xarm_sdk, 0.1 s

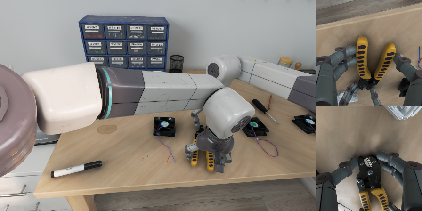R 774 -262 19, 0 0 -100, -45 -89 0, 39, tips 0 -30 145, 12 21 145, -12 32 147. L 628 -214 22, 23 -8 -97, 24 97 -3, 64, tips 0 52 145, 12 -29 146, -12 -29 146. Camera 313 -13 465, 80 -11 -59, -10 -99 4
right.set_servo_cartesian([773.6, -262.2, 19.0, -179.9, 0.0, -27.1])
right.set_gripper_position(266)
right.move_thumb(0.0, -29.8, 145.4)
right.move_index(11.5, 21.4, 145.3)
right.move_middle(-11.5, 32.1, 146.8)
left.set_servo_cartesian([628.2, -214.4, 21.9, -178.5, 14.1, 166.2])
left.set_gripper_position(433)
left.move_thumb(0.0, 52.0, 145.2)
left.move_index(11.5, -29.3, 146.4)
left.move_middle(-11.5, -29.5, 146.1)

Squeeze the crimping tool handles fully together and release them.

right.set_servo_cartesian([773.7, -262.5, 18.7, -179.9, 0.0, -27.1])
right.set_gripper_position(474)
right.move_thumb(0.0, -48.8, 144.4)
right.move_index(11.5, 42.4, 146.3)
right.move_middle(-11.5, 47.1, 146.9)
left.set_servo_cartesian([629.4, -205.2, 21.2, -179.1, 14.0, 165.1])
left.set_gripper_position(648)
left.move_thumb(0.0, 65.0, 145.2)
left.move_index(11.5, -57.3, 145.4)
left.move_middle(-11.5, -57.5, 145.1)
